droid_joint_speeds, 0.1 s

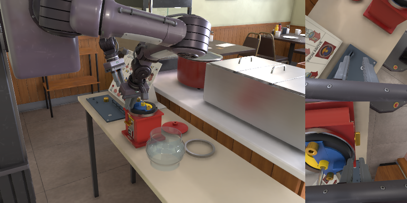R joints 78 22 -107 105 -46 -8 76, 362 75 170, -5 44 -90, -100 -2 4, 12. L joints 97 79 -123 109 -48 4 -122, 429 317 185, 17 -30 -94, -87 -49 0, 27. Torso joints 877. Base. Camera -65 -845 618, 47 79 -39, 86 -50 1

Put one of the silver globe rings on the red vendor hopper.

[0.00, 0.00, 0.00, 0.00, 0.00, 0.00, 0.00, 0.84, 0.00, 0.00, 0.00, 0.00, 0.00, 0.00, 0.00, 0.76, 0.000, 0.000, 0.000, 0.00]
